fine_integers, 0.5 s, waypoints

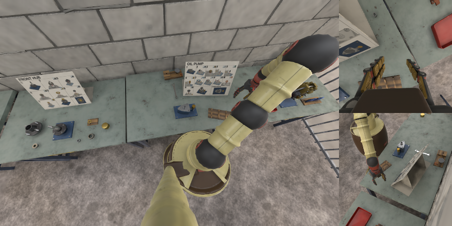R 447 -474 100, -1 1 -100, -44 -90 0, 70. Base. Camera 34 177 932, 37 -4 -93, -12 -99 0
44680,-47375,9987,-30542,7045,172,7029,0,0,0

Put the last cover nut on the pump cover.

54947,-52076,7010,-31255,3301,80,7029,-11,20,3
